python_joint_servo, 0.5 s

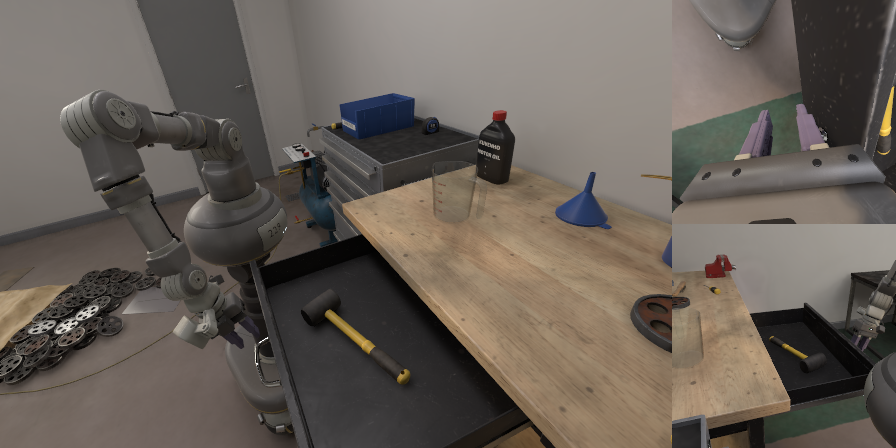R joints 80 62 17 111 9 17 -34, 261 -330 790, 24 24 -94, 66 67 34, 36. Torso joints 190. Camera 757 -713 1417, -40 76 -51, 91 40 -12
arm.servo_j([1.400, 1.077, 0.305, 1.944, 0.152, 0.299, -0.595])
arm.gripper.move(0.036)
torso.move(0.190)

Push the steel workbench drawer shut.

arm.servo_j([1.339, 1.073, 0.319, 1.982, 0.178, 0.247, -0.555])
arm.gripper.move(0.000)
